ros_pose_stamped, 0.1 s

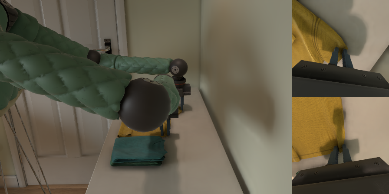R 705 56 775, 0 0 -100, 98 -19 0, 15. L 832 299 775, 1 0 -100, 98 -20 1, 14. Base. Camera 493 -974 1314, 13 93 -34, 99 -15 -5
right_pose: {position: {x: 0.7051, y: 0.0558, z: 0.7747}, orientation: {x: 0.772, y: 0.635, z: 0.000, w: 0.002}}
right_gripper: {position: 0.0146}
left_pose: {position: {x: 0.8318, y: 0.2993, z: 0.7748}, orientation: {x: 0.773, y: 0.634, z: 0.002, w: 0.002}}
left_gripper: {position: 0.0141}
base: {forward: 0.0000, left: 0.0000, turn_left: 0.000}

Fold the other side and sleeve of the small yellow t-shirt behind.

right_pose: {position: {x: 0.7031, y: 0.0559, z: 0.7732}, orientation: {x: 0.772, y: 0.635, z: 0.000, w: 0.002}}
right_gripper: {position: 0.0116}
left_pose: {position: {x: 0.8315, y: 0.2997, z: 0.7739}, orientation: {x: 0.773, y: 0.634, z: 0.002, w: 0.001}}
left_gripper: {position: 0.0139}
base: {forward: -0.0001, left: 0.0000, turn_left: 0.000}
